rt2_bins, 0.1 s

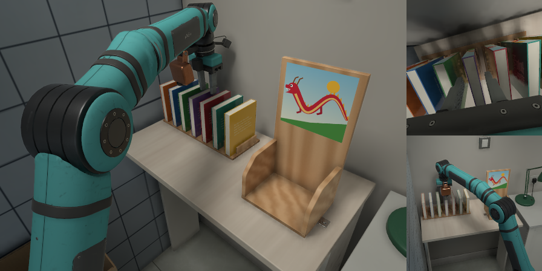R 818 -417 967, 3 -4 -100, -84 -55 0, 40. Base. Camera -32 -271 1350, 82 -11 -55, -18 -98 -6

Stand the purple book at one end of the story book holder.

0 128 128 122 128 128 128 162 128 128 128
